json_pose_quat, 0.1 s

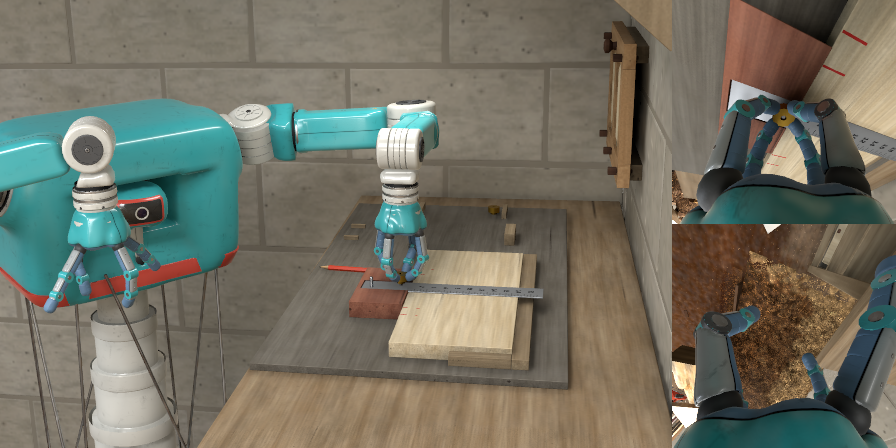R 464 -227 142, 0 1 -100, 96 29 1, 70, tips 0 -42 123, 96 0 108, 0 42 123, -96 0 109. L 492 289 59, 0 0 -100, -32 95 0, 17, tips 0 14 122, 15 0 122, 0 -16 122, -16 0 122. Base. Camera 1768 -775 645, -77 56 -29, 60 80 -3
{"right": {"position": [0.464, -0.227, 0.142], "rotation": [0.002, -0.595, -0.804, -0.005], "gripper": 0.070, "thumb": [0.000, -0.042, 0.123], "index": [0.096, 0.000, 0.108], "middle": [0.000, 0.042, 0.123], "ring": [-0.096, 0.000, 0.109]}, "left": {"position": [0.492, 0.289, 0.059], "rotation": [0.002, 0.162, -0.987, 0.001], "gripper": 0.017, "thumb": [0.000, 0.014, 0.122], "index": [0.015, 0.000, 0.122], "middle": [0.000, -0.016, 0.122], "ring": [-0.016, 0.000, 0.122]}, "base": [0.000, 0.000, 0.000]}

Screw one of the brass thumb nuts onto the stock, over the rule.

{"right": {"thumb": [0.000, -0.042, 0.124], "index": [0.096, 0.000, 0.109], "ring": [-0.096, 0.000, 0.108]}, "left": {"position": [0.492, 0.290, 0.059], "rotation": [0.003, 0.132, -0.991, 0.001], "gripper": 0.003, "thumb": [0.000, -0.013, 0.101], "index": [-0.022, 0.000, 0.090], "middle": [0.000, 0.022, 0.089], "ring": [0.021, 0.000, 0.090]}}
